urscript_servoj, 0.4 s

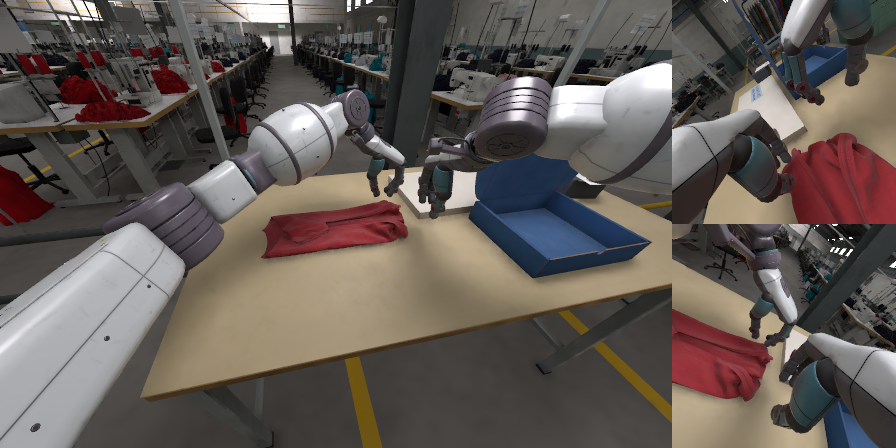R joints -21 107 61 128 65 -73 71, 661 -336 120, 0 0 -100, 98 -22 0, 42, tips 21 27 153, 29 89 155, 6 89 154. L joints 115 0 -68 62 90 -73 -33, 812 -277 77, 0 0 -100, -1 100 0, 19, tips 21 -38 153, 30 -77 154, 6 -77 154. Torso joints 291. Base. Camera 258 -17 432, 76 -15 -63, -20 -98 0
servoj([-0.3622, 1.8660, 1.0708, 2.2385, 1.1322, -1.2748, 1.2413]) # right
rq_move(165) # right
set_thumb([0.021, 0.027, 0.153]) # right
set_index([0.029, 0.089, 0.155]) # right
set_middle([0.006, 0.089, 0.154]) # right
servoj([2.0077, 0.0080, -1.1810, 1.0829, 1.5648, -1.2696, -0.5791]) # left
rq_move(215) # left
set_thumb([0.021, -0.038, 0.153]) # left
set_index([0.030, -0.077, 0.154]) # left
set_middle([0.006, -0.077, 0.154]) # left
set_torso([0.291])
set_base([0.000, 0.000, 0.0000])

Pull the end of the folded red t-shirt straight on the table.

servoj([-0.3966, 1.9474, 1.0525, 2.2310, 1.0809, -1.2780, 1.3742]) # right
rq_move(166) # right
servoj([1.9865, 0.0072, -1.1831, 1.0750, 1.5545, -1.2572, -0.5944]) # left
rq_move(214) # left
set_middle([0.006, -0.078, 0.155]) # left
set_base([0.000, 0.000, 0.0001])
